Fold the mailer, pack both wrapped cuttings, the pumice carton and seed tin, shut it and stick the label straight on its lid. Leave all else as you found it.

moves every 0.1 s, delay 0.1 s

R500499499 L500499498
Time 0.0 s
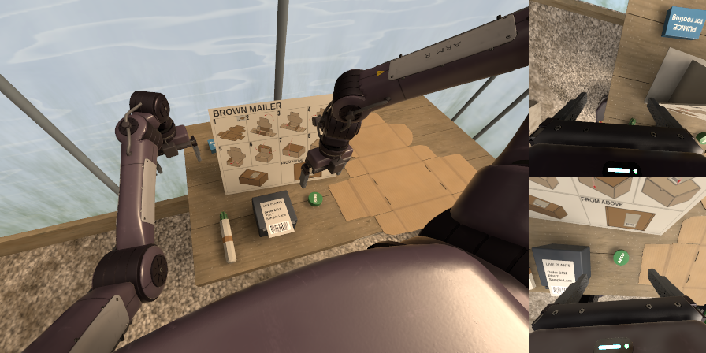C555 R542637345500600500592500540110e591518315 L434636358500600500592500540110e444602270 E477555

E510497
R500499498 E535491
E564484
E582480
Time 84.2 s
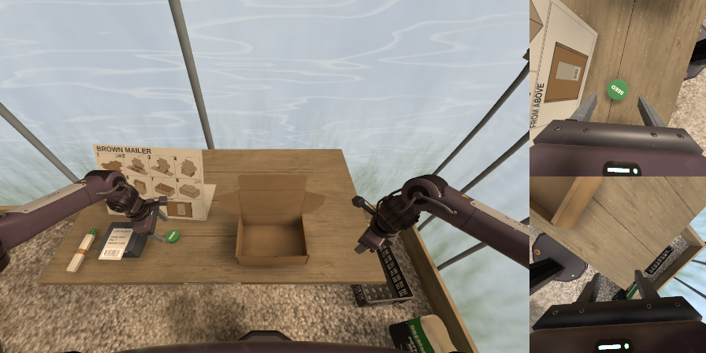C549 R579666325500600509570494571060e623579262 L408686346521598503515500401074e388578280 E500549

hold
hold
L503513499500500501497
L505527500
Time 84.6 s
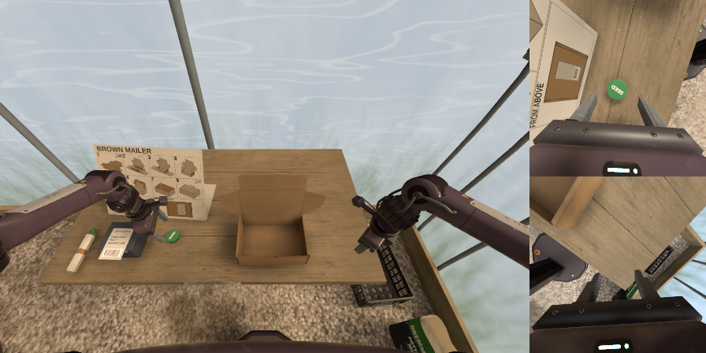C549 R579666325500600509570494571060e623579262 L408688346520598503515500401074e390579281 E500549

L505531500
L505529501
L504521499
L503511499501500500497
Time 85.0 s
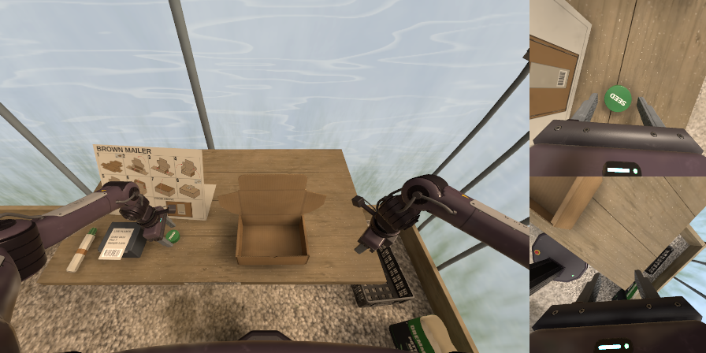C550 R579666325500600509570494571060e623579262 L410701346520598503515500401068e397586285 E500549

L501504498
L500501499500500500497
hold
L501499499500500500497
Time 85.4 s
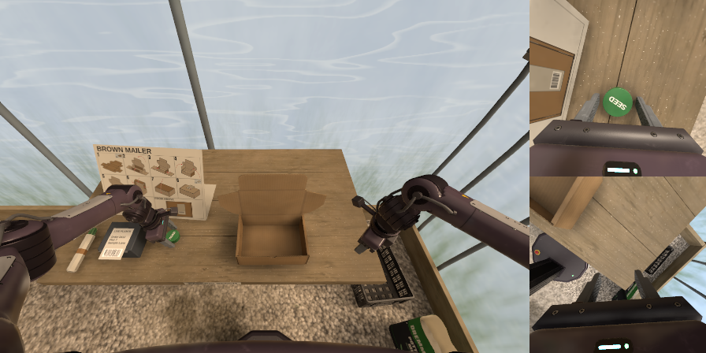C549 R579666325500600509570494571060e623579262 L410702346520598503515500401062e399587285 E500549

hold
L500498499501500500497
hold
L500499498500500500497
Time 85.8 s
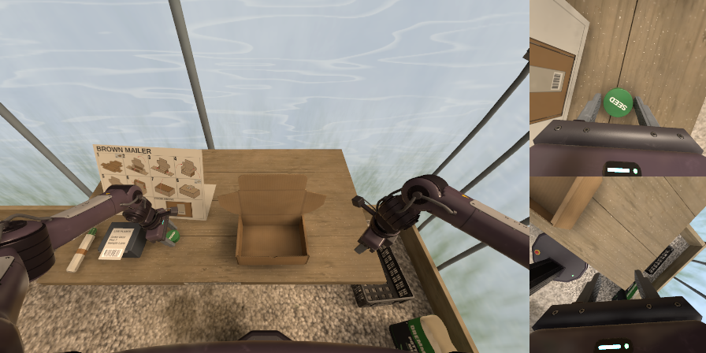C549 R579666325500600509570494571060e623579262 L411702346520598503515500401056e398587285 E500549

hold
L500499499500500500497
hold
L500499499500500500497
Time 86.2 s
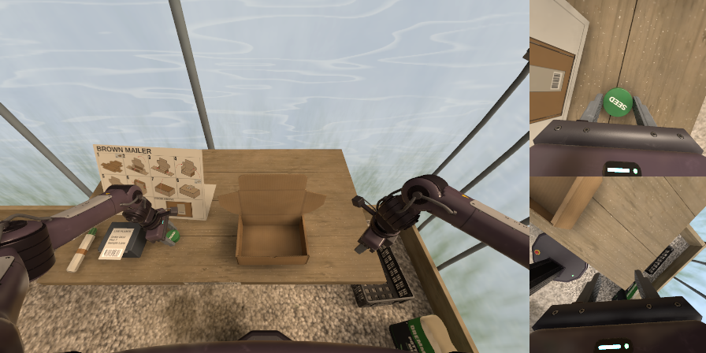C550 R579666325500600509570494571060e623579262 L411702346520598503515500401053e398587285 E500549

hold
L500499498500500500497
hold
hold
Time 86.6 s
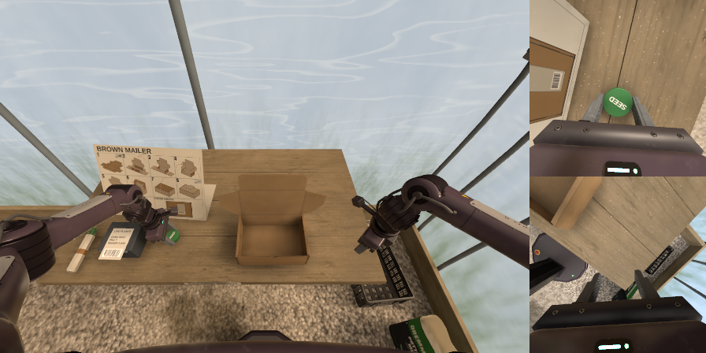C549 R579666325500600509570494571060e623579262 L411702346520598503515500401049e398587285 E500549

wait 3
R500499498
L499499498
R500499499
hold
hold
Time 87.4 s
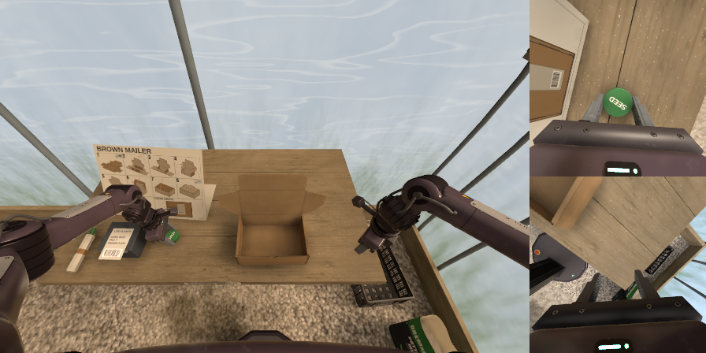C549 R579666325500600509570494571060e623579262 L410702346520598503515500401049e398587285 E500549

L501488499
L505478497
L523475490500501500500
L545477482500502500500
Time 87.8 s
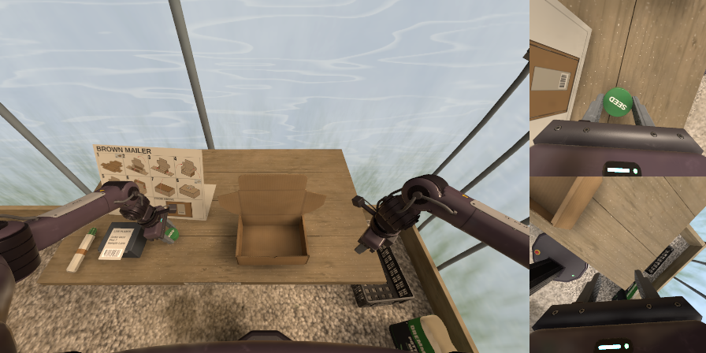C550 R579666325500600509570494571060e623579262 L418693344520598503514500401049e393583281 E500549

L556477481500502500500e493493497
L557476483500502500500
L557475486500502500500
L557475488500502499500
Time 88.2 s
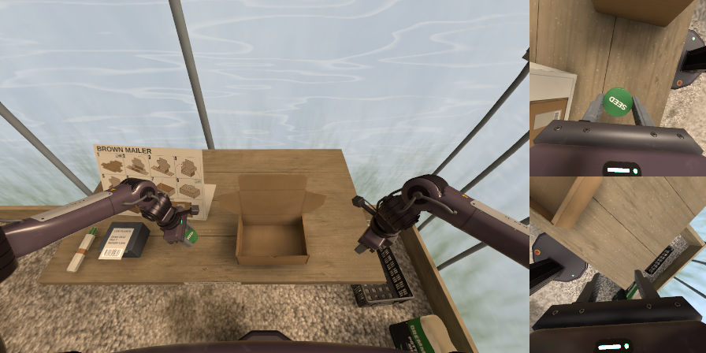C549 R579666325500600509570494571060e623579262 L439684338520598503511500401049e390581281 E500549

L558476490500502499500
L558479490499502500500
L560484492499502500500
L561489494500502500500e533507525
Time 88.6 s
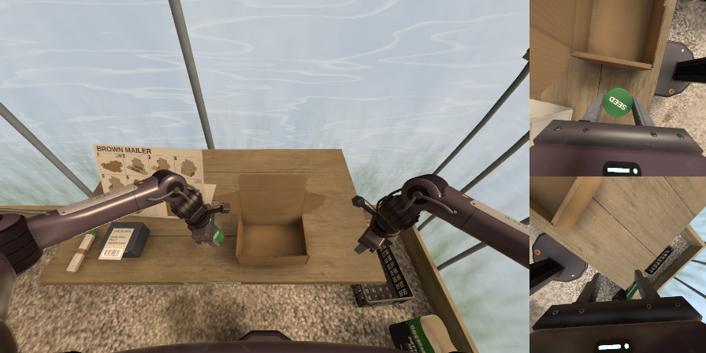C549 R579666325500600509570494571060e623579262 L466675334520598501508500400049e398584288 E500549

L562493496500502500500e539507526
L562497497500503500500e544509524
L561501498e549510521
L561503499500502499500e553508518
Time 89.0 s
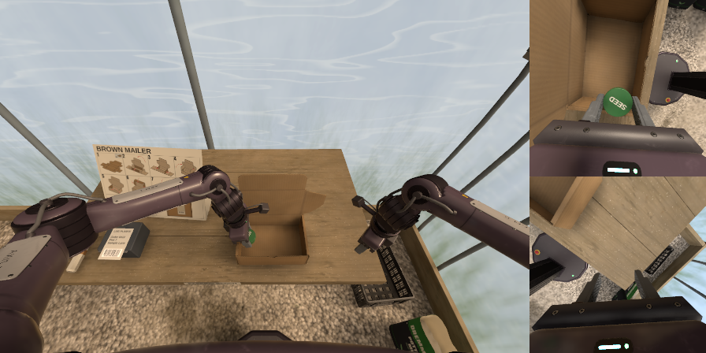C550 R579666325500600509570494571060e623579262 L494674333520598501505500400049e417587298 E500549

L561504499500502499500
L559504499501502500500
L545503498501502500500
L528501499
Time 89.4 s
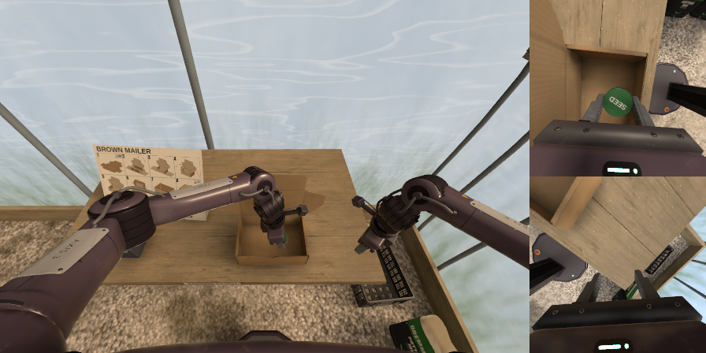C550 R578666325500600509570494571060e622579262 L520676333520598500502500400049e439590302 E500549

L512500499500501499500
hold
hold
hold
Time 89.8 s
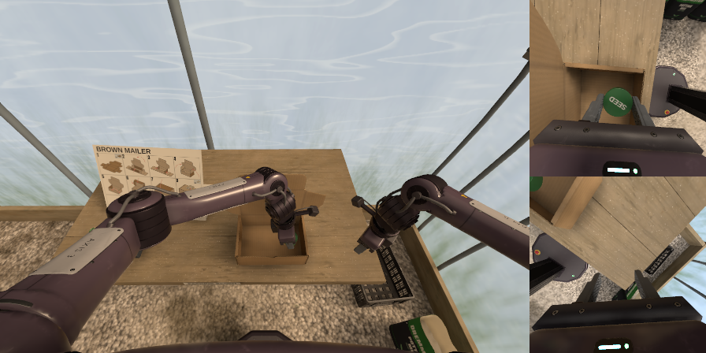C550 R578666325500600509570494571060e622579262 L522676333521598500501500400049e442590303 E500549

hold
L500500499
L500511499
L499531499
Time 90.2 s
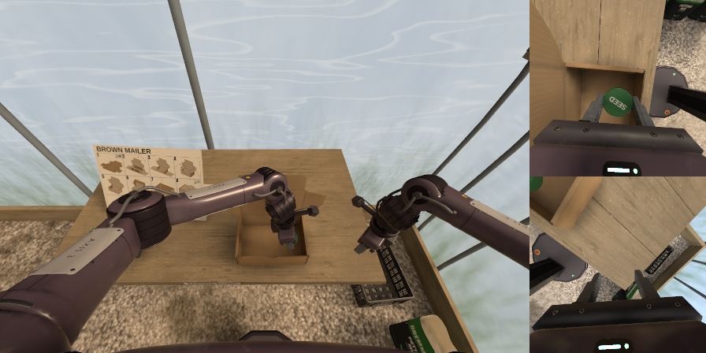C549 R578666325500600509570494571060e622579262 L522679333521598500501500400049e443590302 E500549

L498545499
L498549499
L499539499501500500500
L499522499
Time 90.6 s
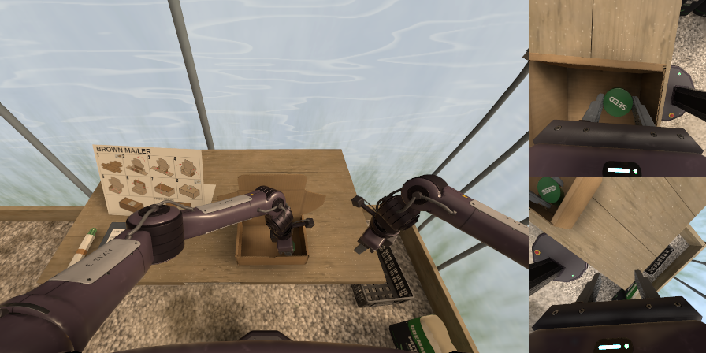C550 R578666325500600509570494571060e622579262 L522700333521598500501500400049e451597297 E500549

L499509499501500500510
hold
L498499498500500500500
hold
